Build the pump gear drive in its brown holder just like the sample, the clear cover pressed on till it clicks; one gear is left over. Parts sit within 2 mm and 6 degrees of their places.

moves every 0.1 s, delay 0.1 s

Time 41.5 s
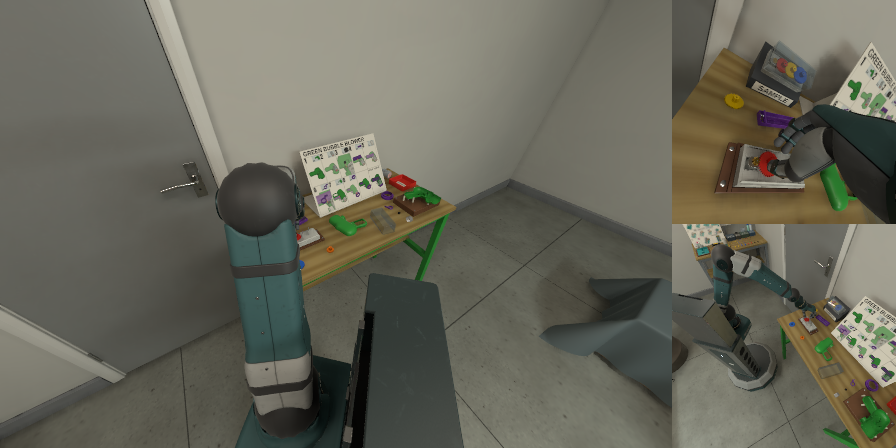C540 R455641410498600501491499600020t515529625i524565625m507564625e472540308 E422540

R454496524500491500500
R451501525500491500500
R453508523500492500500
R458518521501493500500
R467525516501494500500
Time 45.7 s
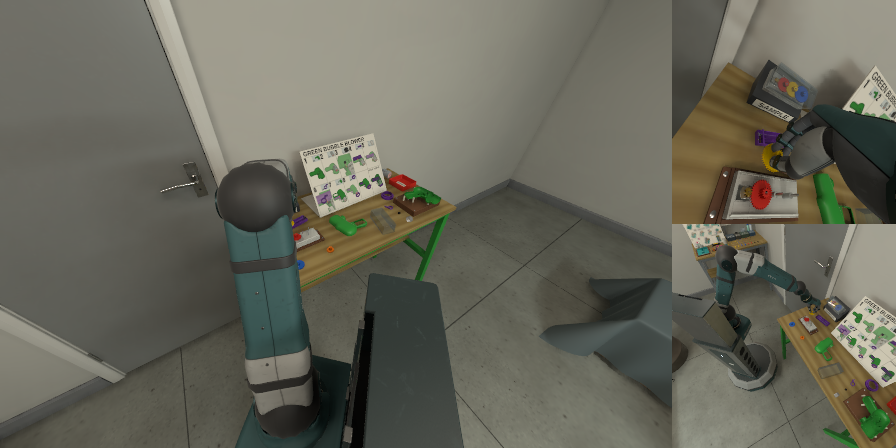C540 R455635414500600500488500599003t515536624i524554625m507554625e472540308 E422540

R524502492499504499500
R513504497
R505504499500501500500
R501504500
R501503500
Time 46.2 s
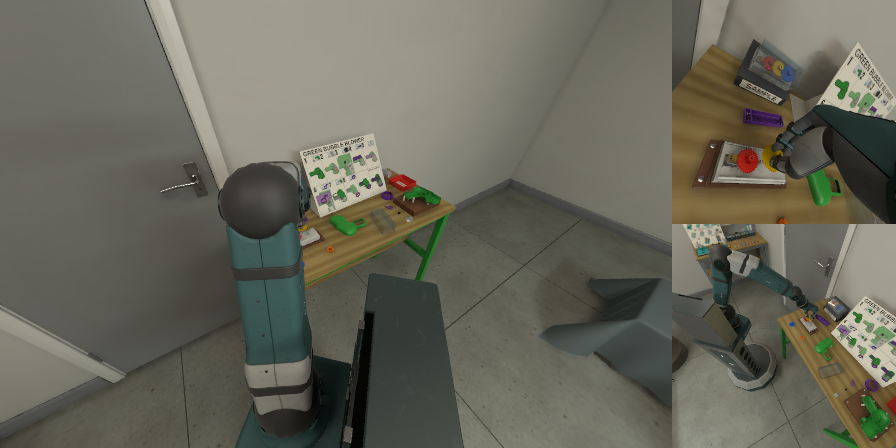C540 R463637411500600500494500600003t515536624i524554625m507554625e473540307 E422540

R501503500
hold
R500501500
hold
Rt499504499
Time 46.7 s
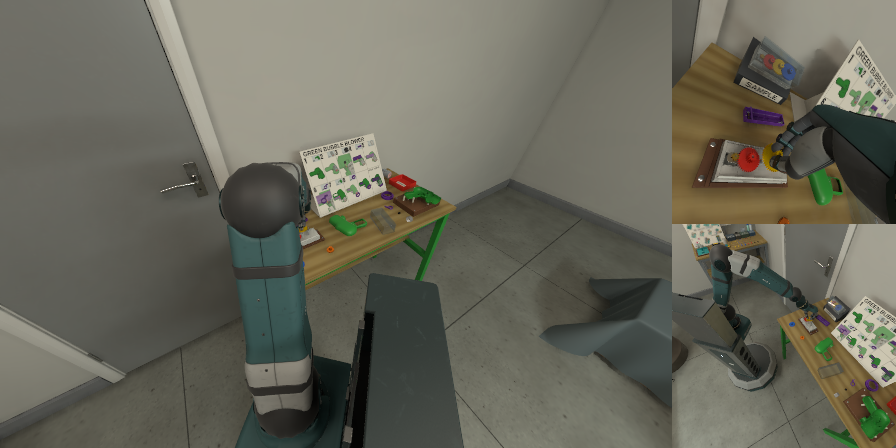C540 R463638411500600500494500600003t515536624i524554625m507554625e473540307 E422540

hold
hold
R499503500
R499506500
R499507501
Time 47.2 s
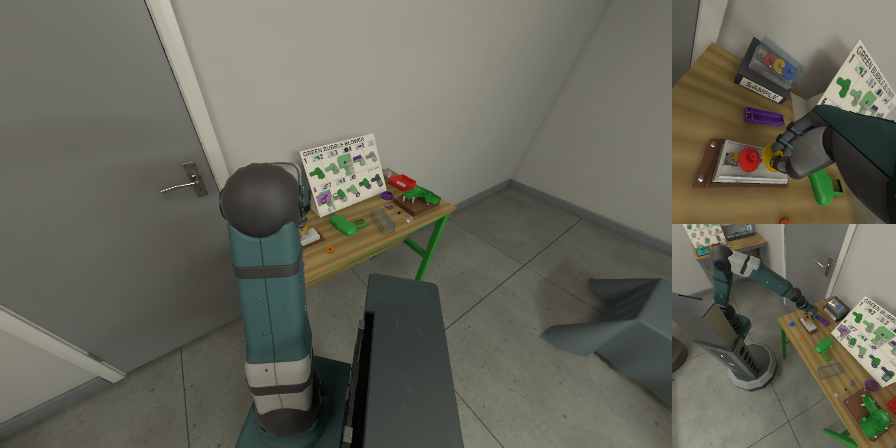C540 R463639411500600500493500600003t514535624i523554625m507554625e473540308 E422540

R499506501
R500507500
R500509499
R500510500
R500510500
